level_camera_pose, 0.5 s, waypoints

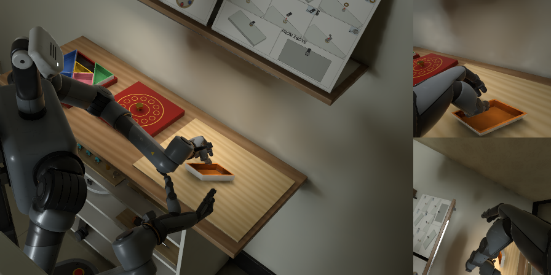R 74 993 835, 11 -13 99, 95 31 -7, 96, tips 17 -13 122, 29 106 123, 6 107 125, -18 107 121. L 164 1327 1264, 56 83 6, 9 1 -100, 19, tips 16 -29 123, 25 -65 125, 6 -65 124, -13 -40 66. Base. Camera 1399, 8 69 71, 99 -12 0
R518748459511487599595531493096t500500500i500500500m500500500r500500500 L541832566556583506509501400019t500500500i500500500m500500500r500500500 B500500500

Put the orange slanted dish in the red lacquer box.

L541840566555583504508499400019
